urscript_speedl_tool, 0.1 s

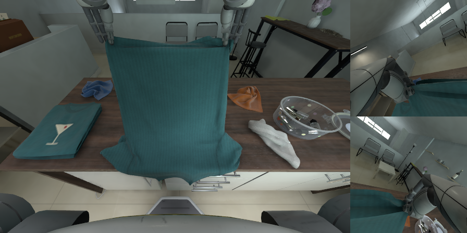R 178 126 462, 17 95 25, 52 -30 80, 0, tips 16 37 134, 25 50 134, 7 53 136, -11 52 132. L -228 125 471, -16 95 25, 52 30 -80, 0, tips 17 -38 133, 25 -50 134, 7 -51 135, -11 -51 132. Base. Head 0 49. Camera 1378, 0 75 66, 100 0 0

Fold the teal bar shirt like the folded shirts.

speedl(in_tool([0.080, 0.076, 0.117, -0.01, 0.03, -0.11]), a=5) # right
rq_move(255) # right
set_thumb([0.000, 0.000, 0.000]) # right
set_index([0.000, 0.000, 0.000]) # right
set_middle([0.000, 0.000, 0.000]) # right
set_ring([0.000, 0.000, 0.000]) # right
speedl(in_tool([0.060, -0.086, 0.123, -0.03, 0.00, 0.06]), a=5) # left
rq_move(255) # left
set_thumb([0.000, 0.000, 0.000]) # left
set_index([0.000, 0.000, 0.000]) # left
set_middle([0.000, 0.000, 0.000]) # left
set_ring([0.000, 0.000, 0.000]) # left
set_base([0.000, 0.000, 0.00])
set_head([0.00, 0.00])
